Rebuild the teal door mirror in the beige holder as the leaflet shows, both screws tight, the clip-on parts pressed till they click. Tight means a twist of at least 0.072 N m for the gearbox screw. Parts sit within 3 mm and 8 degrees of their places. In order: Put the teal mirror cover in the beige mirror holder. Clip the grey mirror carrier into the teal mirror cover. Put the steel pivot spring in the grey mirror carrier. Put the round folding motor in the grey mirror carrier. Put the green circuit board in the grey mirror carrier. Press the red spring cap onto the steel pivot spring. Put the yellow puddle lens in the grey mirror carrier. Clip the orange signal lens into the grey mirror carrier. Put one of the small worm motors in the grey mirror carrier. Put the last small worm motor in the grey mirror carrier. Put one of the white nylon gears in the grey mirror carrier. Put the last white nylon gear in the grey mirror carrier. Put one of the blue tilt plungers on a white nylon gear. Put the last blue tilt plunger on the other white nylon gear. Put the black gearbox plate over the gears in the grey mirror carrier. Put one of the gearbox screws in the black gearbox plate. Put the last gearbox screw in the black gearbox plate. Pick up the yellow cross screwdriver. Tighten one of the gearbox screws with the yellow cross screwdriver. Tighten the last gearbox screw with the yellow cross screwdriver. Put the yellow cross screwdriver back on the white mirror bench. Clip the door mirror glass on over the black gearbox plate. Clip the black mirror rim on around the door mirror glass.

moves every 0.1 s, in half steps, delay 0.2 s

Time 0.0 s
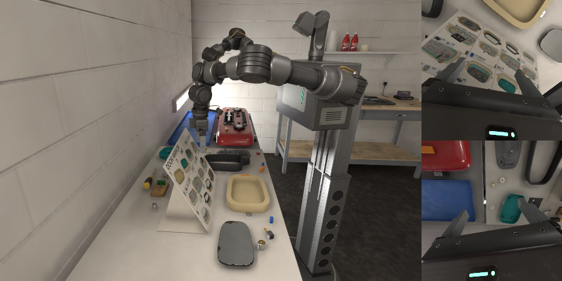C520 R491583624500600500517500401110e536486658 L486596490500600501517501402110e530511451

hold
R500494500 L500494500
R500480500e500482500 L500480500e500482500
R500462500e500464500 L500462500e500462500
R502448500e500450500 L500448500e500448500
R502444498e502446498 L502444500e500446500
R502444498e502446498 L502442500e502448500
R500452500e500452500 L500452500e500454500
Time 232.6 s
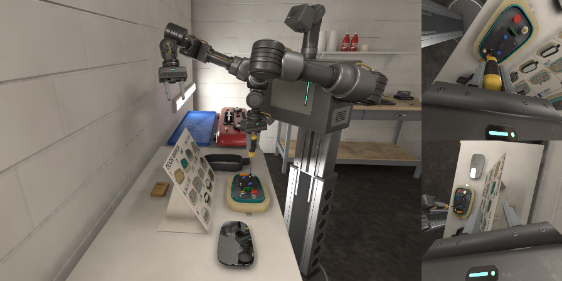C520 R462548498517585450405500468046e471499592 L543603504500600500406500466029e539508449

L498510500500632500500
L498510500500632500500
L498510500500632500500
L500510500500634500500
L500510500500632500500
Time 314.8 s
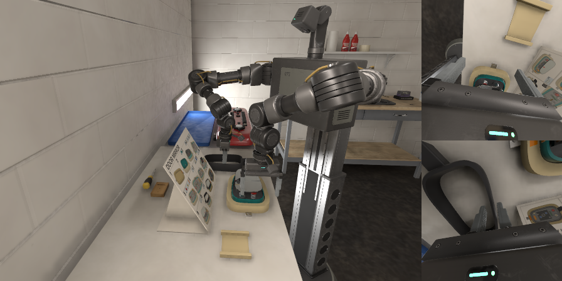C520 R516640547500600500487500401024e481541588 L540621439500600500400500506110e570520396

R500520500
R500514498
hold
hold
hold
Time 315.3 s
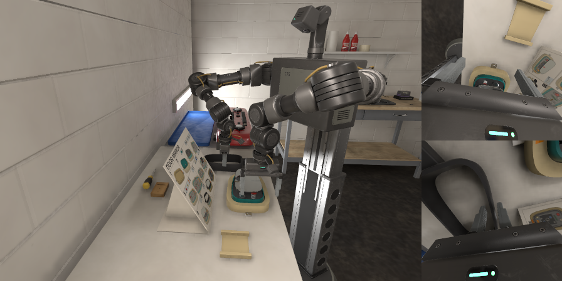C520 R516645547500600500488500401024e481545588 L540621440500600500400500506110e570520396

R502500500500500500476
hold
hold
hold
R500500500
hold
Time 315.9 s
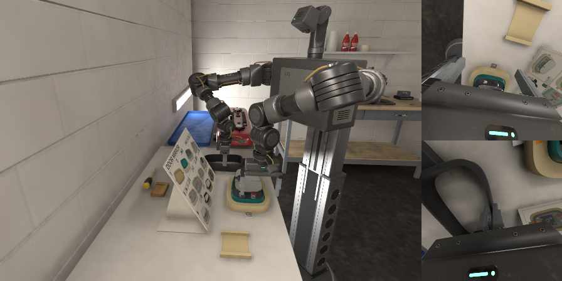C520 R516645547500600500488500401006e481545587 L540621440500600500400500506110e570520396

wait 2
R501480496500504500500
R500454488500510500500
R502424466500526500500
R506406444500544500500e496416436
R509404418500562500500
R511414398500576500500
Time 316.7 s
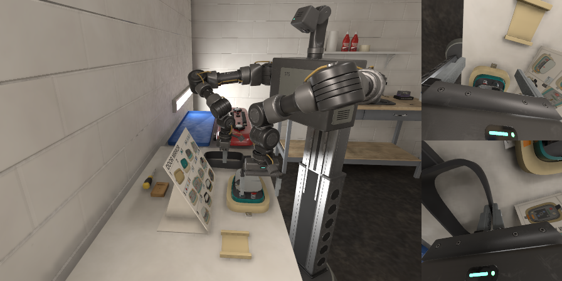C520 R516638545500600499480499402006e481540585 L539621440500600500400500506110e570520396

R512434382500588498500
R513454376500596498500
R512472370500600500500
R512484370500600500500
R514498372500598500500
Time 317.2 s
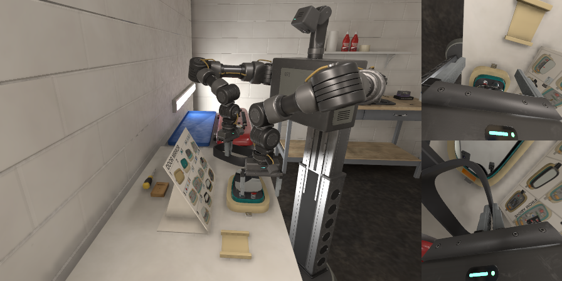C520 R518620521500600500425500434006e483524563 L540621439500600500400500506110e570521396

R514512381500592500500e540520406
R510526412500568500500e531526431
R503532450498540500500
R499524482498518500500
hold
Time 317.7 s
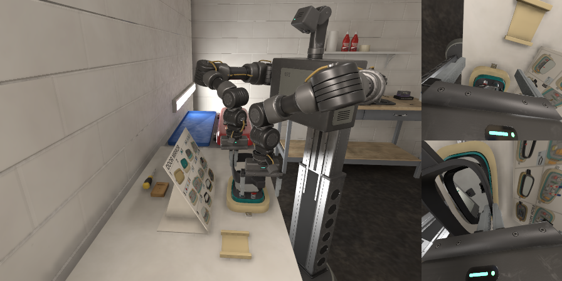C520 R521620492500600501400500504006e492526539 L540621439500600500400500506110e570521396

R500502502
hold
hold
hold
hold
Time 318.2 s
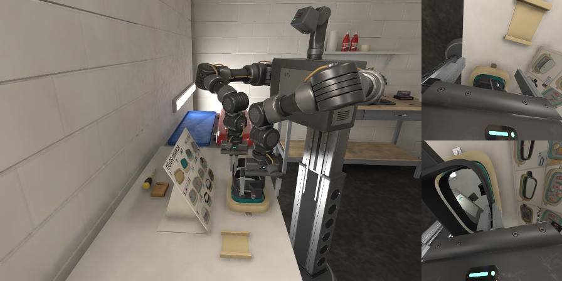C520 R521623490500600500401500512006e493529537 L539621440500600500400500506110e570521396

R500502500500498500500
R500504498
R502508498500498500500
R502510498
R500512500
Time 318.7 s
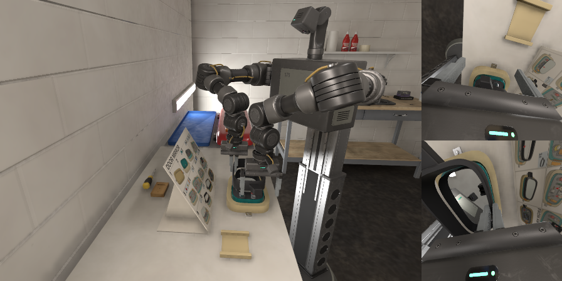C520 R521624489500600500401500511006e493530537 L539621440500600500400500506110e570521396

R500514502
R500514502
R500512502
R500510500
R500512500
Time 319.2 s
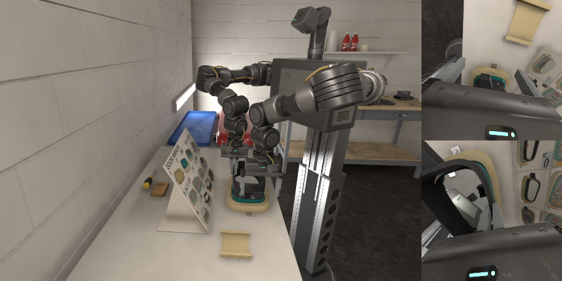C520 R521627489500600500401500510006e493532536 L540621440500600500400500506110e570521396

R502512500
R502512500
R502510500
R500512500
R500512500
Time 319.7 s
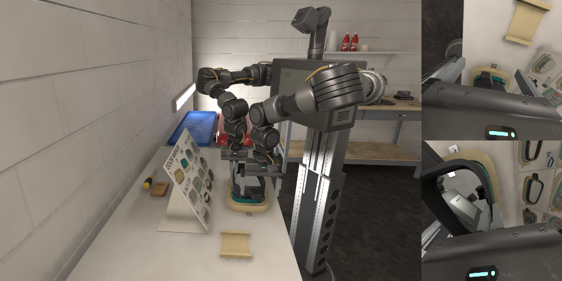C520 R521630489500600500401500510006e494534536 L540621440500600500400500506110e570521396

R500512500
R500512500
R500510500
hold
hold
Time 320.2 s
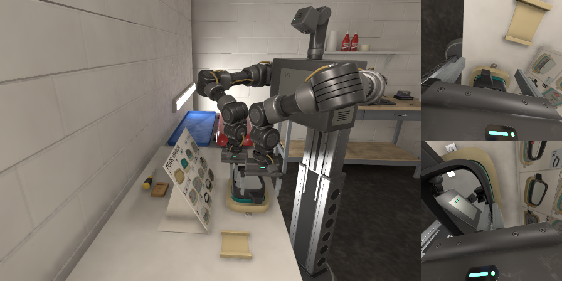C520 R521633489500600500401500510006e494537536 L540621440500600500400500506110e570521396

hold
R502502500500500500510
R502502500500500500509
hold
hold
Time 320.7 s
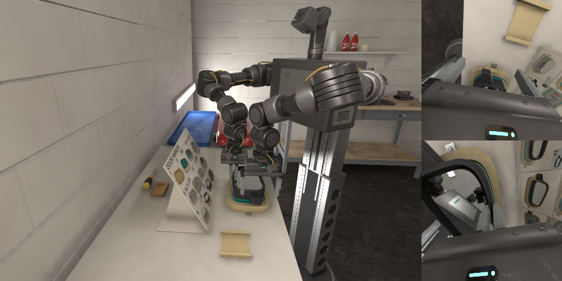C520 R521634489500600500401500510015e494537536 L540621440500600500400500506110e570521396

R500492500
R500474500
R504460501500498500540
R516464501500498500540
R526478503500498500540
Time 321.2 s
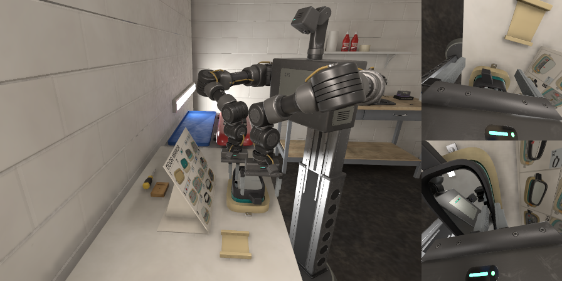C520 R522631489500600500401500510015e494536536 L540621440500600500400500506110e570521396

R536492503500498500540
R538496501500498500540
R538500501500496500540
R538500501500496500540
R538500503500498500535
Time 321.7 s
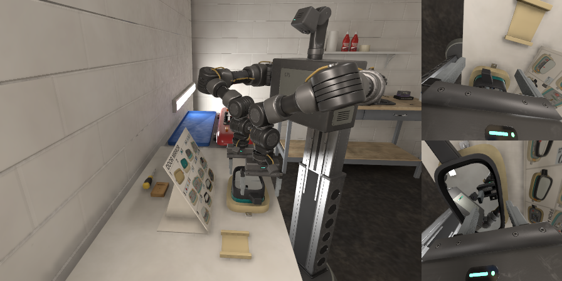C520 R528627489500600500400500509068e495533534 L540621440500600500400500506110e570521396

R536502503500498500500
R528512501
R518520501
R508524499
R502524500
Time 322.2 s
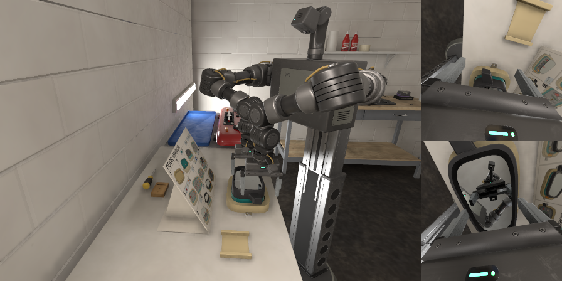C520 R536629490500600500400500506110e498535530 L540621440500600500400500506110e570521396

R500520500
R500516502
R500518502
R500520502
hold
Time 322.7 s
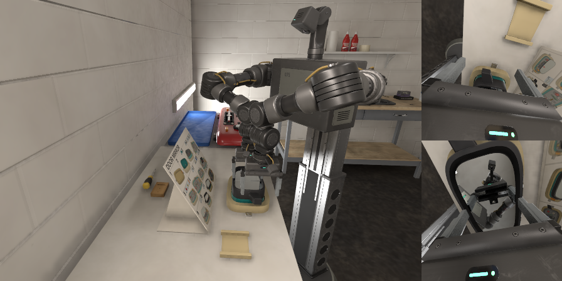C520 R537632490500600500400500506110e498538529 L540621440500600500400499506110e570521396

R500514500
R500502500
R500494500
hold
hold
hold
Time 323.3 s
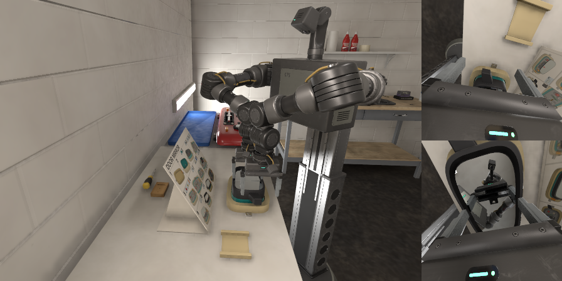C520 R537632490500600500400500506110e498538529 L540621440500600500400500506110e570521396

R500498502
hold
hold
hold
hold
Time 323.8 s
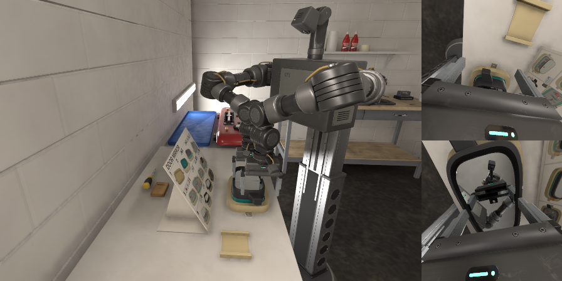C520 R537631490500600500400500506110e498538529 L540621440500600500400500506110e570521396

hold
R500480502e500478498
R500454500e501442496
R500420500e500408500
R500398500e501396506
R500384500e508384510
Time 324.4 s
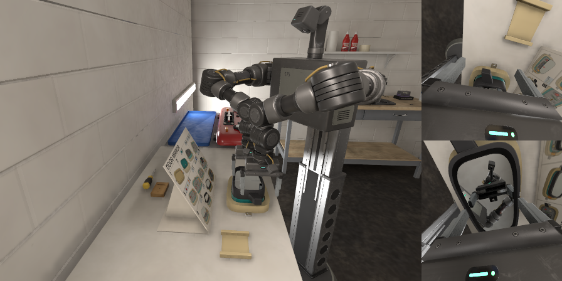C520 R537628490500600500400500507110e498533529 L539621440500600500400500506110e570520396

R500386500e514382513
R502408502e514406515
R502434500
R500468500
R498486500
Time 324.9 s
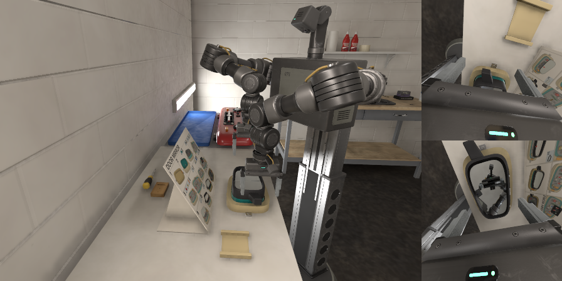C520 R537603490499600499400499506110e500507531 L540621440500600500400500506110e570521396

hold
hold
hold
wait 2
R502502500
hold
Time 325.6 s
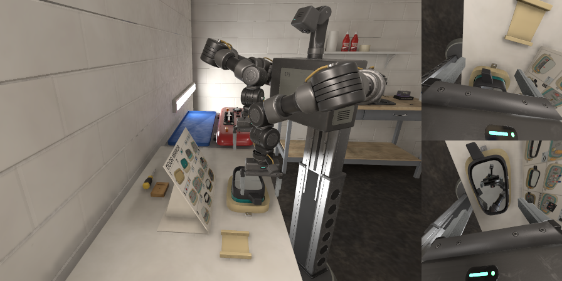C520 R537599490500600500400500506110e501504532 L540621440500600500400500506110e570521396

hold
hold
hold
hold
hold
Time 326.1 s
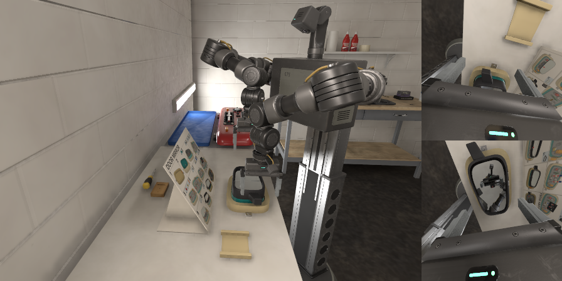C520 R537599490500600500400500506110e501504532 L540621440500600500400500506110e570521396

hold
hold
hold
hold
hold
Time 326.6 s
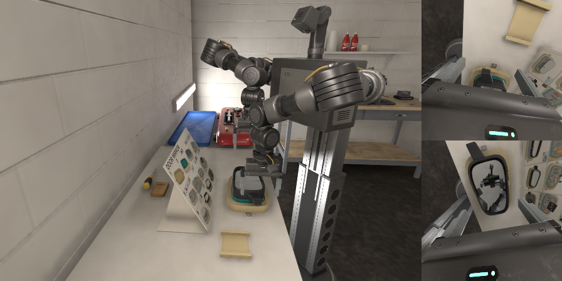C520 R537599490500600500400500506110e501504532 L540621440500600500400500506110e570521396

done
